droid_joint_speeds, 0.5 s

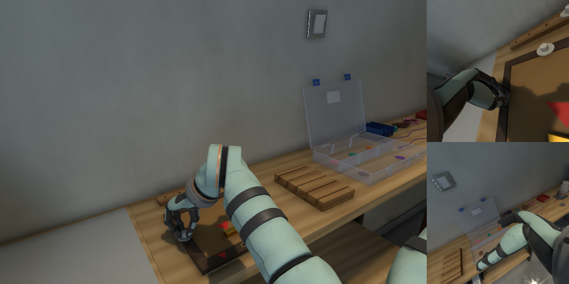R joints 109 81 -37 142 -119 99 -64, 375 -83 382, 23 78 -58, 88 -42 -22, 81, tips 13 -10 103, 18 89 104, 3 90 105. L joints -9 54 41 103 64 -98 72, 342 669 30, 1 1 -100, -51 -86 -1, 5, tips 12 -30 104, 20 -47 105, 5 -48 105. Torso joints 173. Base. Camera -121 669 413, 92 -14 -37, -17 -98 -5

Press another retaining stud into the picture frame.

[0.00, -0.01, 0.00, 0.00, 0.00, 0.00, 0.00, 0.00, 0.000, 0.000, 0.000, 0.000, 0.000, 0.000, 0.000, 0.000, 0.000, 0.00, 0.00, -0.01, -0.01, -0.01, 0.01, -0.01, 0.77, -0.001, 0.033, 0.006, 0.003, -0.027, 0.002, 0.000, -0.024, 0.005, 0.000, 0.000, 0.000, 0.000]
